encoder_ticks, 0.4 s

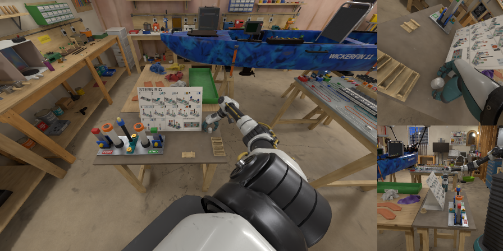R joints 14 54 60 88 -77 -79, 389 -552 883, 0 0 -100, 65 76 0, 46, tips 15 16 124, 24 77 125, 6 77 125, -10 41 66, -21 39 60. Torso joints 444. Base. Head -41 47. Camera 51 -59 1546, 51 -45 -73, -66 -75 0
2212,2664,2735,3050,1174,1152,46,15,16,124,24,77,125,6,77,125,-10,41,66,-21,39,60,444,0,0,2048,1578,2581

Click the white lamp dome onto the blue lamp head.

2214,2662,2731,3048,1174,1149,35,15,23,124,24,72,125,6,72,125,-10,41,66,-21,39,60,444,0,0,2048,1580,2581
